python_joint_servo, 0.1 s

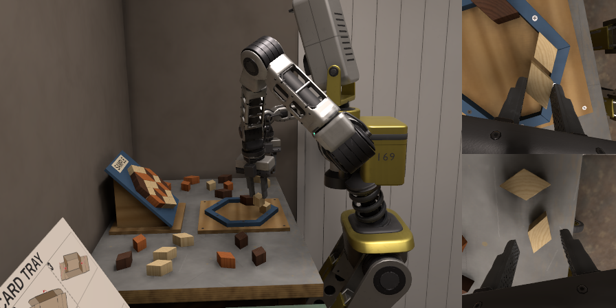R joints 81 108 -87 128 -92 83 -89, 252 -433 64, 0 -1 -100, -94 -33 0, 54. L joints 138 -10 -128 114 -31 30 -41, 271 -78 88, -8 -19 -98, -91 41 0, 32. Torso joints 381. Base. Camera 240 1313 538, 8 -97 -23, -100 -8 -2
right.servo_j([1.407, 1.893, -1.525, 2.237, -1.604, 1.453, -1.558])
right.gripper.move(0.054)
left.servo_j([2.415, -0.173, -2.234, 1.987, -0.546, 0.526, -0.710])
left.gripper.move(0.032)
torso.move(0.381)
base.move(0.000, 0.000, 0.000)

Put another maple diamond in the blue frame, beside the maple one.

right.servo_j([1.392, 1.889, -1.544, 2.235, -1.620, 1.425, -1.555])
left.servo_j([2.395, -0.194, -2.257, 1.989, -0.560, 0.492, -0.706])
left.gripper.move(0.029)
